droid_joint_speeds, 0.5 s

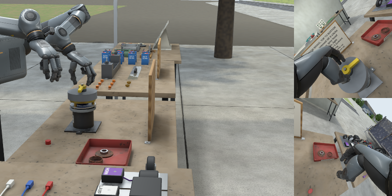R joints 126 84 -116 117 81 -67 79, 604 -264 292, 1 1 -100, 93 -37 1, 33, tips 17 22 123, 26 71 124, 6 71 124, -13 40 67. L joints 111 51 -96 119 71 -77 107, 553 1 212, 2 1 -100, -98 -20 -2, 46, tips 17 -16 123, 26 -78 125, 6 -78 124, -13 -40 66. Torso joints 543. Base. Camera 1490 -1343 591, -40 87 -27, 91 42 1

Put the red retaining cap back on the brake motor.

[0.00, 0.00, 0.00, 0.00, 0.00, 0.00, 0.00, 0.66, 0.000, 0.000, 0.000, 0.000, 0.000, 0.000, 0.000, 0.000, 0.000, 0.000, 0.000, 0.000, 0.01, -0.10, 0.08, -0.09, -0.01, 0.27, -0.43, 0.66, 0.000, -0.014, -0.002, -0.001, 0.010, -0.002, 0.000, 0.008, -0.002, 0.000, 0.000, -0.002, -0.002, 0.000, 0.000, 0.000]
